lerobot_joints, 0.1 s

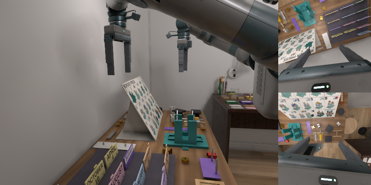R joints 123 53 -95 122 -62 97 -110, 453 -261 308, 0 0 -100, 0 -100 0, 128. L joints 118 30 -99 86 -67 97 -124, 633 165 328, 0 0 -100, 0 100 0, 128. Torso joints 663. Camera 281 793 363, 39 -90 -17, -92 -39 -3
{"right_j1.pos": 123.1, "right_j2.pos": 53.2, "right_j3.pos": -95.0, "right_j4.pos": 122.4, "right_j5.pos": -61.8, "right_j6.pos": 97.4, "right_j7.pos": -109.7, "right_grip.pos": 100, "left_j1.pos": 117.8, "left_j2.pos": 29.7, "left_j3.pos": -98.7, "left_j4.pos": 85.8, "left_j5.pos": -66.5, "left_j6.pos": 97.0, "left_j7.pos": -124.3, "left_grip.pos": 100, "t1.pos": 662.5}

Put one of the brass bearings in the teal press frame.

{"right_j1.pos": 123.1, "right_j2.pos": 53.2, "right_j3.pos": -95.0, "right_j4.pos": 122.3, "right_j5.pos": -61.8, "right_j6.pos": 97.5, "right_j7.pos": -109.8, "right_grip.pos": 100, "left_j1.pos": 117.8, "left_j2.pos": 29.6, "left_j3.pos": -98.7, "left_j4.pos": 85.6, "left_j5.pos": -66.5, "left_j6.pos": 97.1, "left_j7.pos": -124.4, "left_grip.pos": 100, "t1.pos": 662.5}
